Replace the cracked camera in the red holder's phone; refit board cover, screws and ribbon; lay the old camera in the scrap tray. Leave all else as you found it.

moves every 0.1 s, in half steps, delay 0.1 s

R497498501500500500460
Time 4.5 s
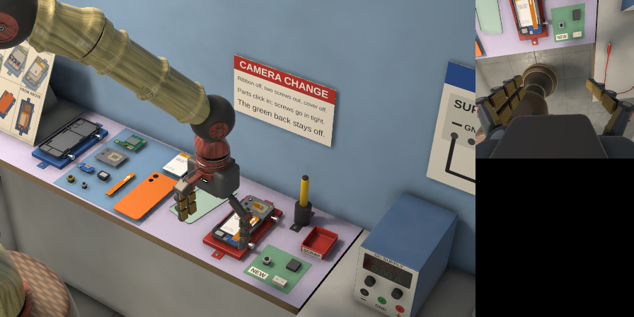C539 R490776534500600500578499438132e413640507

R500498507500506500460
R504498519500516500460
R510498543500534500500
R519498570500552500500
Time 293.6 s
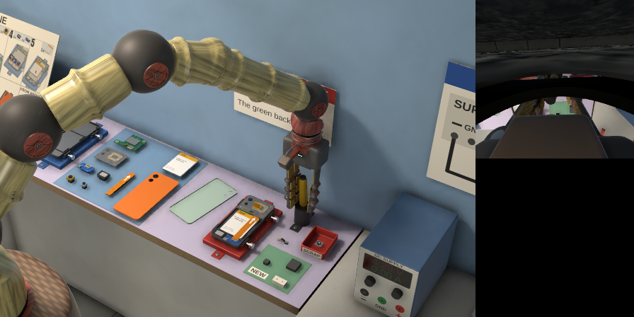C539 R537806587501600500582499443034e457681541

R464504452501540498500
R471508464504562498479
R480506480502574497500
R484506485502576497500
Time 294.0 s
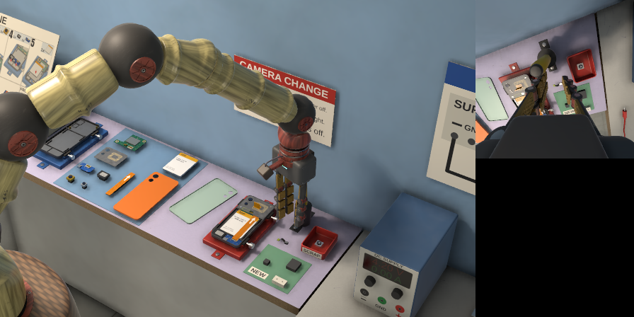C539 R531808579503600501547499412034e454676536

R484508487501576496500
R485506486501576496500
R484508485501576496500
R485508486502576494500
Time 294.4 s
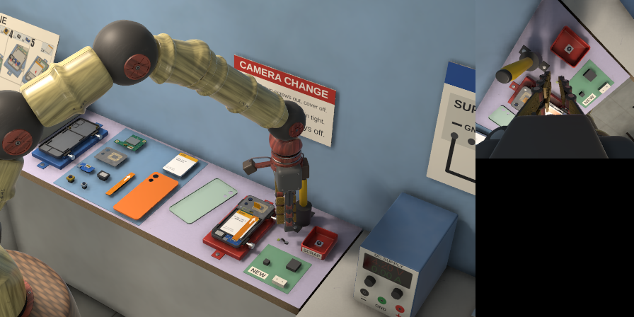C539 R528810576507600499493500400013e452675536

R485508486499576494500
R487506487498572496500
R489504491498558496500
R490502493499538497500
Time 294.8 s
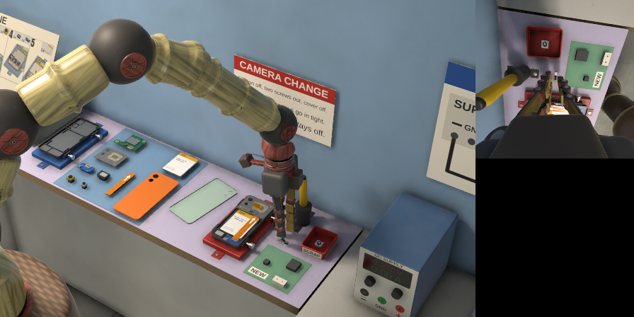C539 R526812574509599495448500414013e451675536

R493498496498520499500
Re509500508
hold
hold
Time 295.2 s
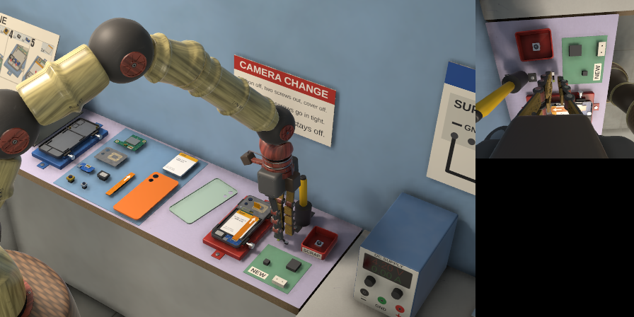C539 R526812573508599493444499417013e451674537

R499504502501498498500
R499512502501496498500
R497520501
R499522502500498500500
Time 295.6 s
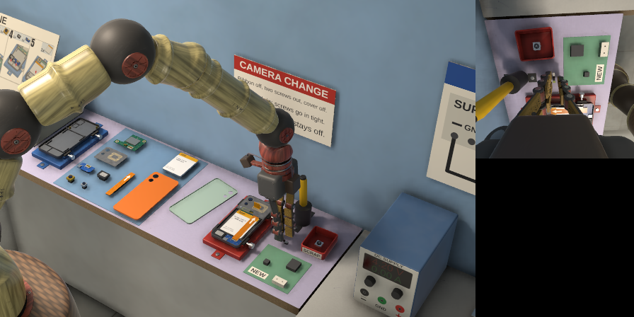C539 R526815574509599494445500416013e452676537

R499516502
R497506501
R497500498
hold
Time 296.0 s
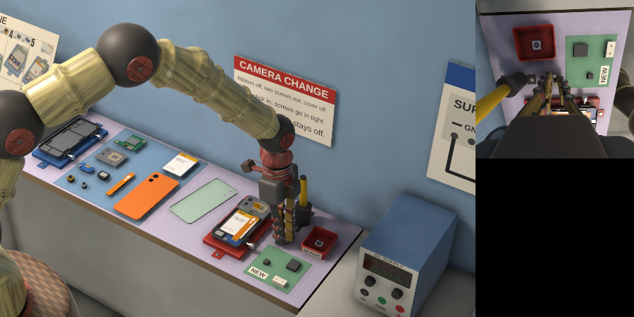C539 R526818574509599494446500416013e453678538

hold
R496498499500500500487
hold
hold
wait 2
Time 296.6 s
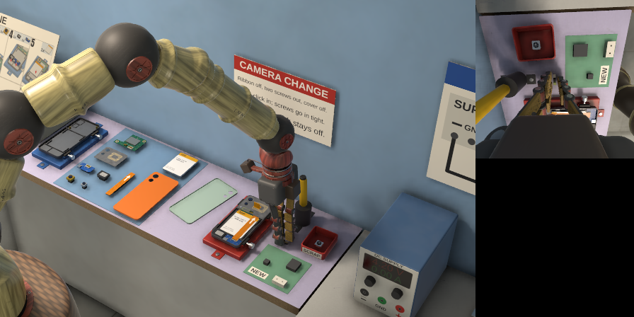C539 R526818574509599494446500416005e453678538

hold
hold
hold
hold
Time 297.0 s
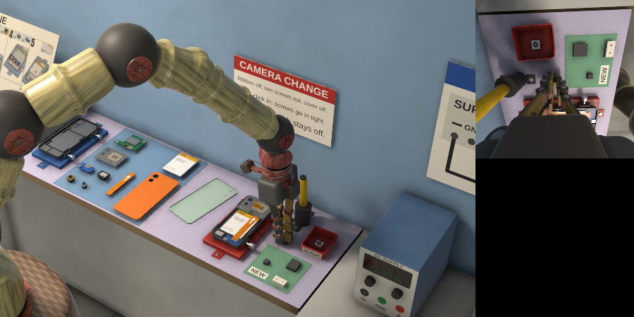C539 R526818574509599494446500416005e453678538

hold
R498484499
R497470501
R491454506
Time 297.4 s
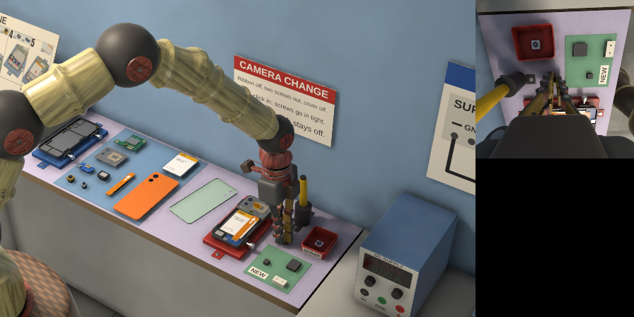C539 R526817574509599494446500416005e452676537

R482446512501500503500
R473450523502500504500
R462464535504500505500
R446482549504502508500
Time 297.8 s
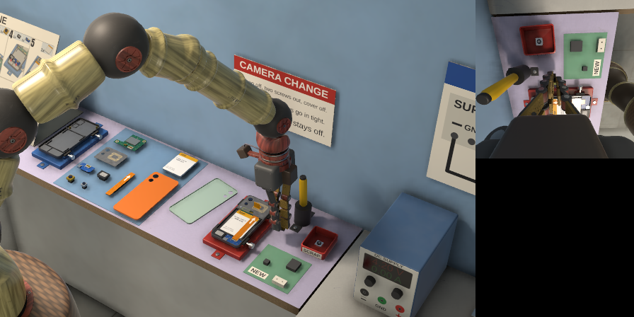C539 R522807577508600496445500416005e447671537

R437492559504502508500
R438500557504502508500
R448506547506502506500
R465510527504500505500
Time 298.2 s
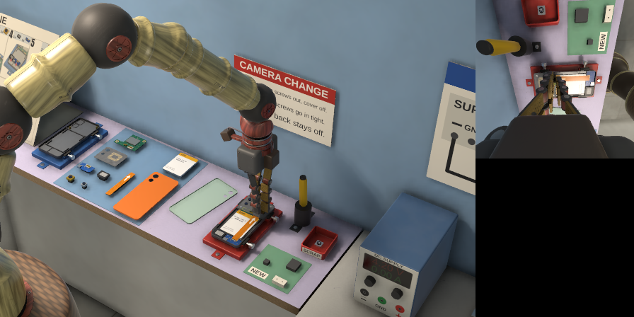C539 R510806589502600498444500417005e442670542

R482510512503500502500
R493506503
hold
hold
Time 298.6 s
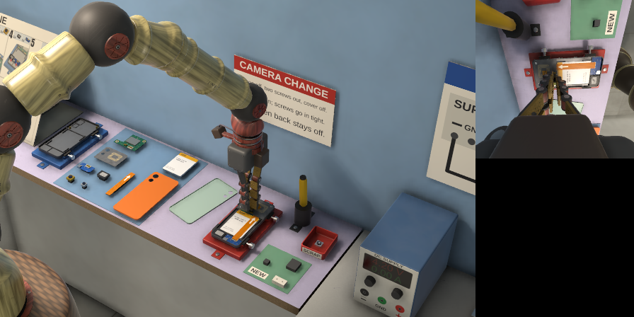C539 R507809592501600500444500417005e442670543

hold
R498502499
R498508499
R498512499
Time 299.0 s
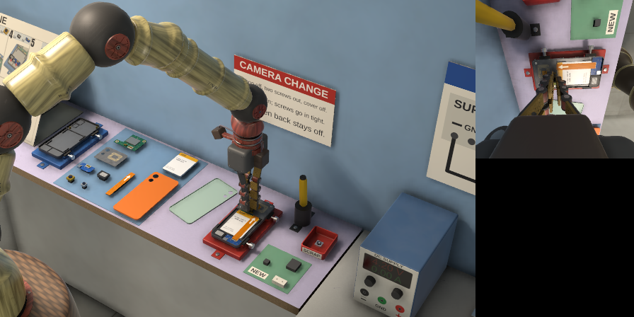C539 R507810592501600500444500417005e443671543

R498512499
R498510499
R498512499
hold
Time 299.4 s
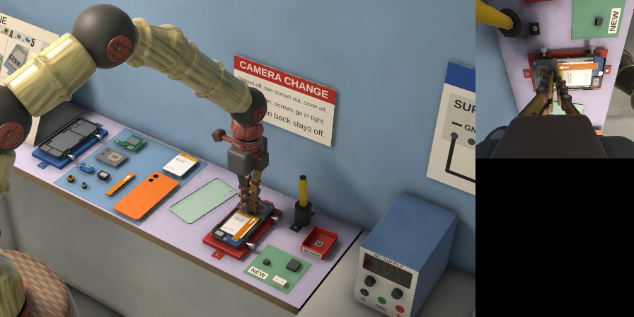C539 R507811592501600500444501417004e443672544

R498514499499500502500
hold
hold
R498504499
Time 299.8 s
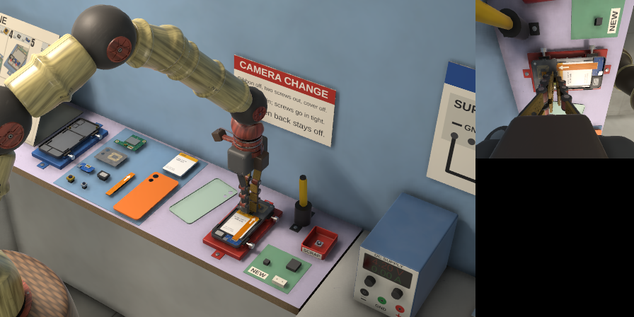C539 R507811592501600499444500417004e444672544

R498496499
R498494499
R498492499
hold
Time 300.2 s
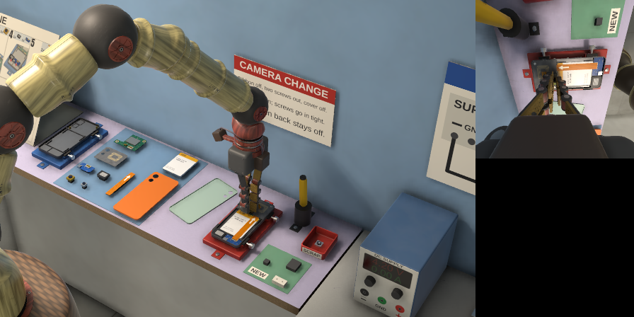C539 R507811592500600499444499417004e443672544

hold
hold
R498494499
R498496499500500500510
R498496499500500500507
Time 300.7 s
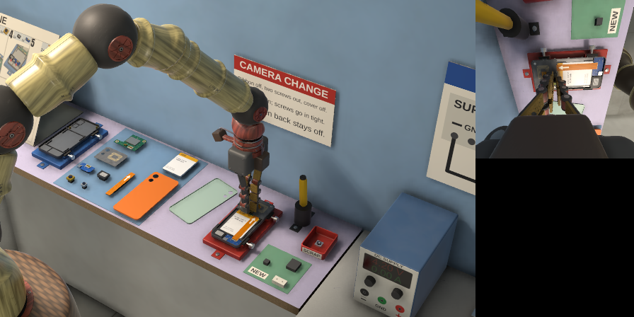C539 R507811592500600500444500417005e443672544

hold
hold
hold
hold
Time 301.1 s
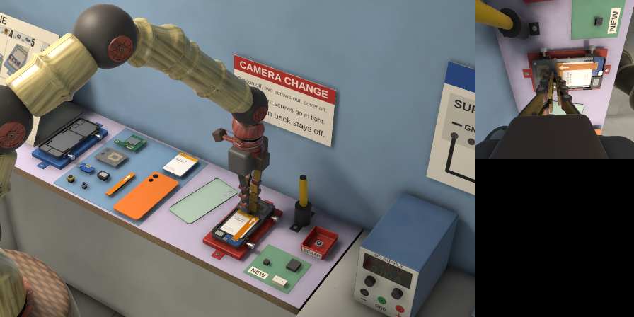C539 R507811592500600500444500417010e443672544

hold
hold
R498486499
R498472499
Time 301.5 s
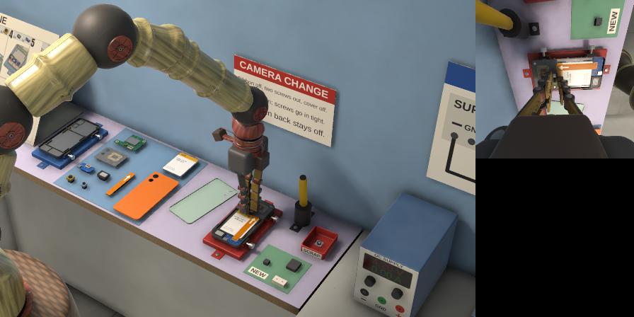C539 R507809592500600499444500417013e443671543

R494450494
R487434484
R480422472
R474420464
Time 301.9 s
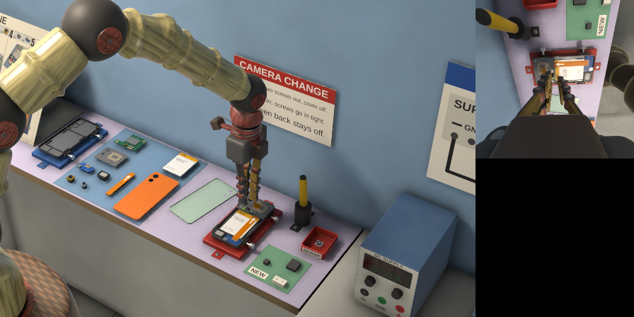C539 R504796588501600500444500417013e437663539

R472426462
R476436467
R484454477
R490472486
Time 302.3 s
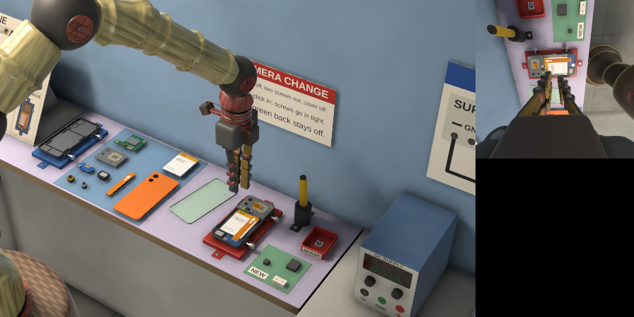C539 R500784582501600500444500417013e429655531

R494488494
R497494498500500500500
hold
hold
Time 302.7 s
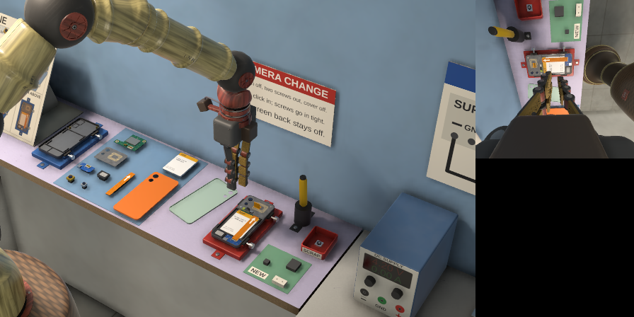C539 R500783582501600500444500417013e428654531

hold
hold
hold
hold
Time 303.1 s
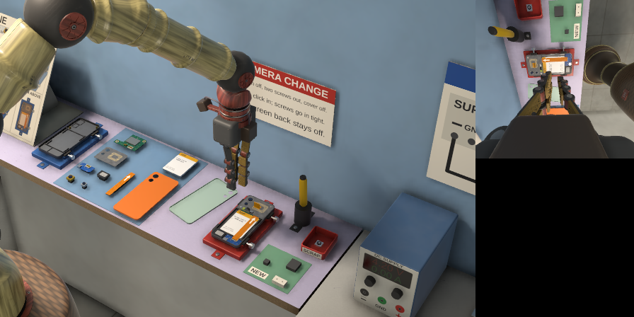C539 R500783582501600500444500417013e428654531

hold
hold
hold
hold
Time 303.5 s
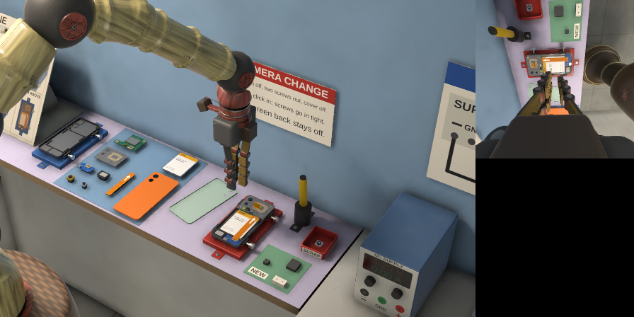C539 R500783582501600500444500417013e428654531

done
